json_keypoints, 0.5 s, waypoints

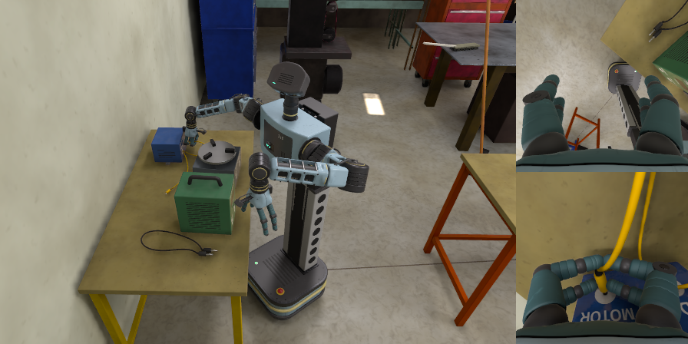R 221 -681 34, 7 -7 -100, 73 69 0, 0, tips 19 -5 108, 19 8 109, -19 13 108, -19 -13 109. L 436 312 383, 0 0 -100, 0 -100 0, 112, tips 19 66 131, 19 -66 131, -19 -66 131, -19 66 131. Base. Camera 935 998 1268, -45 -63 -63, -81 58 1
{"right": {"points": [213.4, -673.2, 153.5, 214.1, -688.1, 34.0, 228.6, -674.4, 34.1], "thumb": [18.6, -4.9, 108.1], "index": [18.6, 8.3, 108.6], "middle": [-18.6, 12.8, 107.9], "ring": [-18.6, -13.4, 108.9]}, "left": {"points": [436.0, 311.9, 502.7, 435.9, 245.9, 382.8, 435.8, 377.6, 382.6], "thumb": [18.6, 66.1, 131.0], "index": [18.6, -66.1, 131.0], "middle": [-18.6, -66.1, 131.0], "ring": [-18.6, 66.1, 131.0]}, "base": [0.0, 0.0, 0.000]}

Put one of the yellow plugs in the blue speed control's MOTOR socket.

{"right": {"points": [224.7, -680.8, 154.4, 225.4, -695.8, 34.9, 240.0, -682.0, 35.0], "thumb": [18.6, 0.5, 106.3], "index": [18.6, 1.1, 105.3], "middle": [-18.6, 8.9, 106.2], "ring": [-18.6, -9.0, 105.8]}, "left": {"points": [435.5, 313.0, 502.6, 435.2, 247.0, 382.7, 435.1, 378.7, 382.5]}, "base": [0.1, 0.1, 0.000]}
